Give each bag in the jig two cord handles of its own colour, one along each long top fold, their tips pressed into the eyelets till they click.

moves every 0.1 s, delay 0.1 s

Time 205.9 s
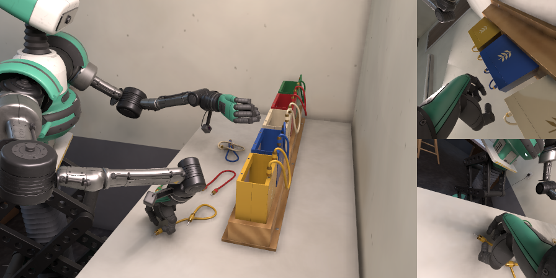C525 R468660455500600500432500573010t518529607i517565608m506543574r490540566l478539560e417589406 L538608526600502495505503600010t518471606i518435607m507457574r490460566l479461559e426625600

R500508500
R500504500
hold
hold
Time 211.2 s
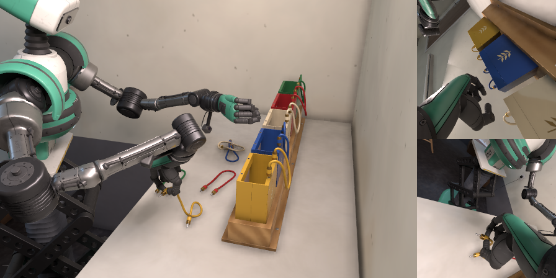C525 R475629459518598509434505575000t517536606i520556608m506545563r490543556l478542551e413597406 L538608526600502495505503600010t518471606i518435607m507457574r490460566l479461559e426625600

R511459509509503484500 L499500500
R512459509509503484500 L493499496500504500500
R513459509509502484500 L485497491500508501500
R513460510509502484500 L477495487501512501500
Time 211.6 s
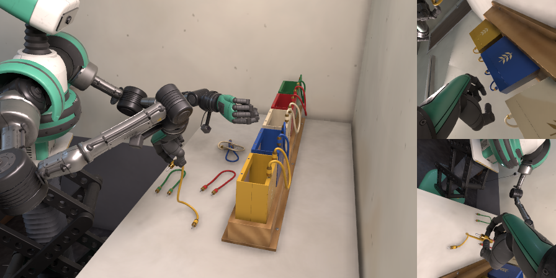C525 R481611463540590520439510578000t517536606i520556608m506545563r490543556l478542551e410591404 L535607524599503490510503599010t518471606i518435607m507457574r490460566l479461559e426623604

R513460510509503484500 L472494483501515501500e505476526
R513460510509503484500e499500500 L470494481501517501500e506474524
R514460510508502483500e504502502 L470494480501517502500
R515461511508502483500t504513494 L470495480502517502500
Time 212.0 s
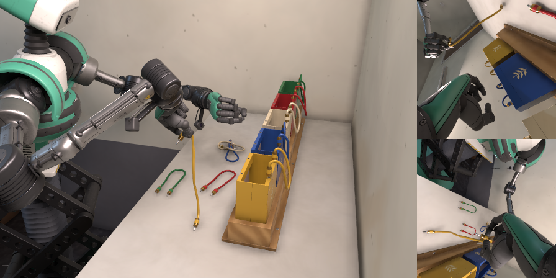C525 R487593468560575528444514582000t517536606i520556608m506545563r490543556l478542551e410591404 L523605516595505468532501595010t518471606i518435607m507457574r490460566l479461559e428614613

R515460511509503483500 L470494479501518501500
R514461511509503484500 L470494478501518501500
R514461510509503484500 L471493477501517501500
R514460511509502484500 L473493477501517501500e504501489
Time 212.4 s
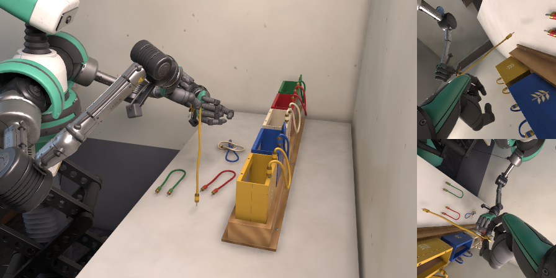C525 R494576473577555533451515586000t519536606i520556608m506545563r490543556l478542551e413592405 L511603505584507446554500584010t518471606i518435607m507457574r490460566l479461559e427617610

R514460511509502483500 L474494476501517501500
R514460510509502483500 L476494475501517501500
R512461509508503484500e510503505 L478494474501517501500
R509466507507503486500e508500504 L485495475501514501500
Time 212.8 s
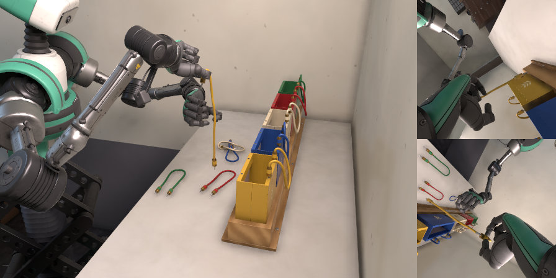C525 R500559477588531536458515590000t519536606i520556608m506545563r490543556l478542551e418594408 L500601494568509427573500568010t518471606i518435607m507457574r490460566l479461559e430617603

R506473505506502489500 L491496478501511501500
R504481503504501492500 L497498484501508501500
R502488502503500495500 L501499490500505500500
R500494501 L502499495500503500500
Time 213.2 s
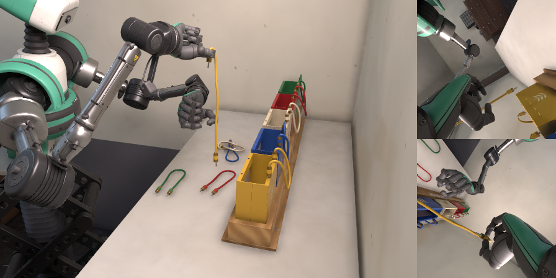C525 R502550478592518536461514591000t519536606i520556608m506545563r490543556l478542551e420594410 L498600487558510419581500559010t518471606i518435607m507457574r490460566l479461559e433615596

hold
hold
hold
hold
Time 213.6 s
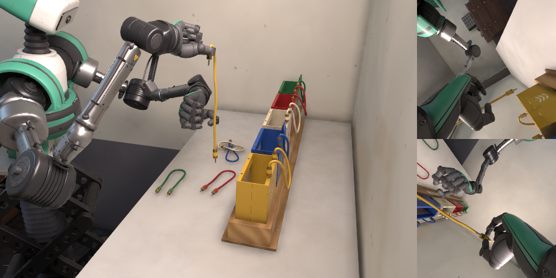C525 R502549478592518536461513591000t519536606i520556608m506545563r490543556l478542551e420595410 L498600486557510419582500558010t518471606i518435607m507457574r490460566l479461559e434615595

hold
L500500500
R500499500
hold
